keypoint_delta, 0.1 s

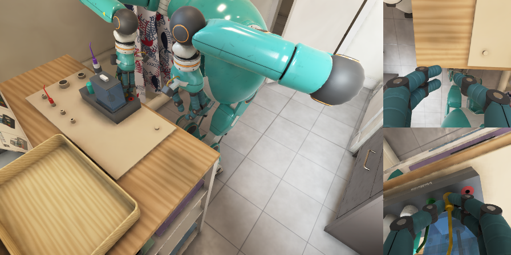R -228 529 632, -19 97 -14, 55 -1 -83, 3, tips 0 -11 145, 12 9 146, -12 9 146. L 0 435 436, 0 100 1, -78 0 63, 17, tips 0 18 146, 12 -16 147, -12 -16 146. Base. Camera 1451, 3 76 65, 100 -4 0

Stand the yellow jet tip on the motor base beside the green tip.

R500506500502500496497500504t500505498i500495498m500496498 L500500500496500503503500497t500500500i500500500m500499500 B500500500
